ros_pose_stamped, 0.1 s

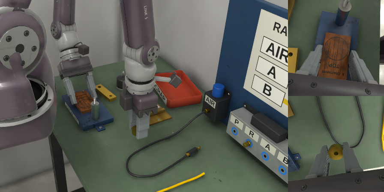R 347 -63 872, 0 1 -100, 2 -100 -1, 30. L 285 204 819, 5 -62 -78, -100 -8 0, 56. Base. Camera 44 -676 1424, 38 74 -55, 90 -44 3
right_pose: {position: {x: 0.3467, y: -0.0629, z: 0.8723}, orientation: {x: -1.000, y: -0.012, z: 0.000, w: 0.003}}
right_gripper: {position: 0.0303}
left_pose: {position: {x: 0.2848, y: 0.2037, z: 0.8185}, orientation: {x: 0.693, y: -0.641, z: 0.242, w: 0.223}}
left_gripper: {position: 0.0562}
base: {forward: 0.0000, left: 0.0000, turn_left: 0.000}

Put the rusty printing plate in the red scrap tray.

right_pose: {position: {x: 0.3467, y: -0.0631, z: 0.8724}, orientation: {x: -1.000, y: -0.012, z: 0.000, w: 0.003}}
right_gripper: {position: 0.0000}
left_pose: {position: {x: 0.2857, y: 0.2038, z: 0.8281}, orientation: {x: 0.693, y: -0.641, z: 0.242, w: 0.223}}
left_gripper: {position: 0.0460}
base: {forward: 0.0001, left: 0.0000, turn_left: 0.000}
